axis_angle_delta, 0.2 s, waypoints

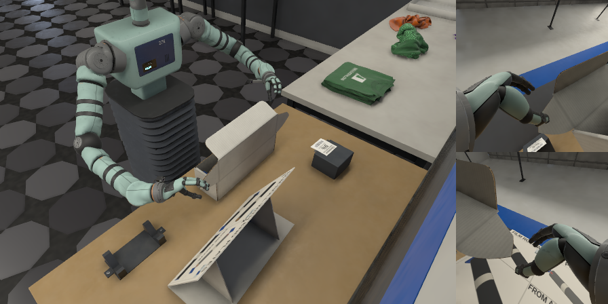R 644 -273 974, 68 60 -42, 37 21 90, 52, tips 13 7 105, 18 71 106, 4 72 105. L 520 252 1014, 64 -62 -46, -47 15 -87, 55, tips 13 -6 105, 18 -73 106, 3 -73 105. Base. Camera 1113 -639 1705, -50 52 -69, 73 69 -1

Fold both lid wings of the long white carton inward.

right position: 0.0 0.1 0.1; gripper: 5.5; thumb: 0.0 -0.1 0.0; index: 0.0 0.2 0.0; middle: 0.0 0.1 0.0
left position: 7.2 4.0 -3.0; rotation: 0.13 -0.27 0.95 0.7; gripper: 5.5; thumb: 0.0 0.1 0.0; index: 0.0 0.0 0.0; middle: 0.0 -0.1 0.0
base: 0.0 0.0 0.0
